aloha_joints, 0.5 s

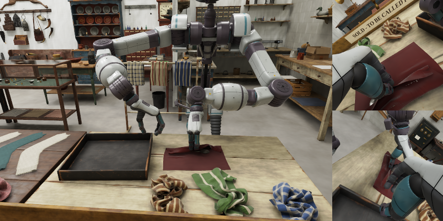R joints 87 61 -90 93 118 -62 -76, 624 -297 925, -1 0 -100, -9 100 0, 40, tips 21 28 153, 30 88 154, 6 89 154. L joints 65 21 -79 105 16 -90 83, 620 -90 846, 1 0 -100, -100 -9 -1, 0, tips 21 -48 154, 30 -63 155, 6 -61 155. Torso joints 533. Base. Camera 1575 -107 1402, -93 -11 -36, -11 99 -2
[1.131, 0.362, -1.386, 1.830, 0.276, -1.573, 1.444, 0.00, 0.021, -0.048, 0.154, 0.030, -0.063, 0.155, 0.006, -0.061, 0.155, 1.519, 1.068, -1.571, 1.627, 2.054, -1.076, -1.325, 0.34, 0.021, 0.028, 0.153, 0.030, 0.088, 0.154, 0.006, 0.089, 0.154, 0.533, 0.000, 0.000, 0.000]

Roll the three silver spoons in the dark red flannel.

[1.149, 0.366, -1.384, 1.872, 0.297, -1.614, 1.452, 0.00, 0.023, -0.063, 0.149, 0.029, -0.052, 0.151, 0.006, -0.056, 0.153, 1.519, 1.068, -1.571, 1.627, 2.054, -1.076, -1.325, 0.34, 0.021, 0.028, 0.153, 0.030, 0.088, 0.154, 0.006, 0.089, 0.154, 0.533, 0.000, 0.000, 0.000]
